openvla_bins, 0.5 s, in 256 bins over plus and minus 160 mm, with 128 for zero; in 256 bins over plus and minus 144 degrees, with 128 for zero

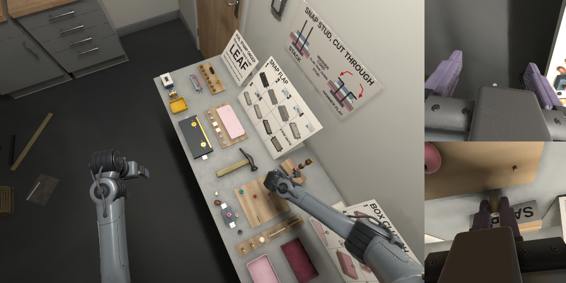R 337 188 1015, 42 13 90, -43 -84 33, 16. L -300 136 783, 0 36 93, 99 -16 6, 94. Base. Camera 1043, 0 -36 -93

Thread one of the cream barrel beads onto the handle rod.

91 129 63 128 126 124 0 128 128 128 128 128 128 255 128 128 128
